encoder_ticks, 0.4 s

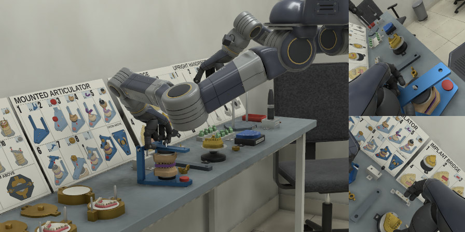R joints 24 83 -75 116 52 -101 77, 433 -37 237, 0 0 -100, 100 9 0, 68, tips 15 5 124, 23 88 125, 6 88 125, -10 41 66, -21 40 59. L joints 48 67 -79 72 101 -86 -72, 484 196 98, -9 2 -100, 8 100 2, 24, tips 17 -20 107, 17 -73 108, 6 -44 72, -10 -40 62, -21 -40 56. Torso joints 580. Base. Camera -436 1566 521, 52 -83 -19, -85 -53 -2
2322,2991,1200,3368,2645,898,2919,68,15,5,124,23,88,125,6,88,125,-10,41,66,-21,40,59,2594,2816,1152,2869,3195,1065,1234,24,17,-20,107,17,-73,108,6,-44,72,-10,-40,62,-21,-40,56,580,0,0,2048

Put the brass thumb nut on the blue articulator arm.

2323,2991,1200,3369,2645,898,2919,69,15,5,124,23,88,125,6,89,125,-10,41,66,-21,40,60,2593,2833,1171,2890,3204,1051,1261,23,16,-20,107,17,-74,108,6,-44,74,-10,-40,65,-21,-40,58,580,0,0,2048
